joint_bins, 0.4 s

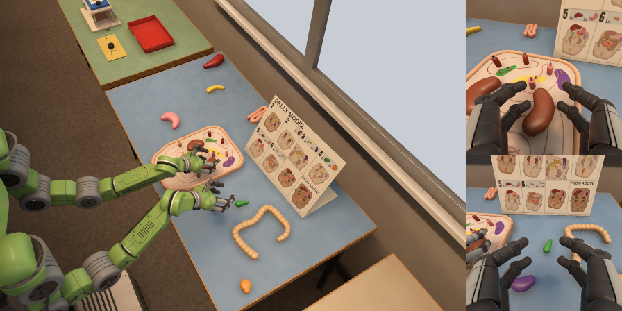R joints -11 -14 78 52 18 -74 114, 691 -94 136, 79 11 -60, 14 -99 0, 48, tips 18 -32 146, 18 32 147, -18 30 147, -18 -30 147. L joints -14 4 51 51 -8 -68 141, 742 132 61, 80 20 -57, 24 -97 0, 56, tips 18 36 147, 18 -36 147, -18 -30 147, -18 30 147. Torso joints 601. Base. Camera 368 -737 1316, 30 53 -79, 87 -49 0

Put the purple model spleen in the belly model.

105 108 127 136 109 129 151 162 128 119 128 128 137 128 128 138 128 128 118 128 157 132 148 130 169 109 89 114 128 128 128 128 128 128 128 128 128 128 128 128 128 128 128 128
